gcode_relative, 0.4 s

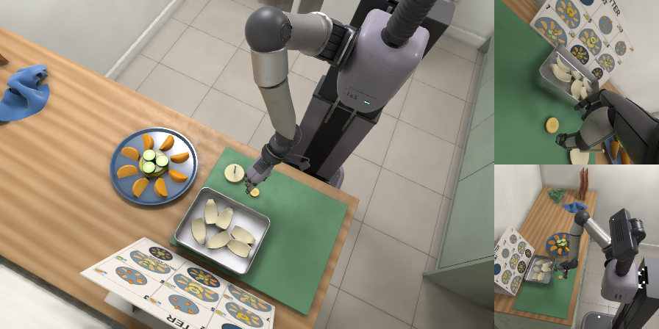R 415 -155 75, 1 -1 -100, 93 -36 2, 33, tips 13 8 104, 13 70 106, 6 36 62, -8 34 55. Base. Camera 801 -94 1016, -42 -11 -90, -44 89 10

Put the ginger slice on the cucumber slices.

G91 G1 X0.1 Y-0.3 Z-6.9 A0.0 B0.0 C0.0 S32.8
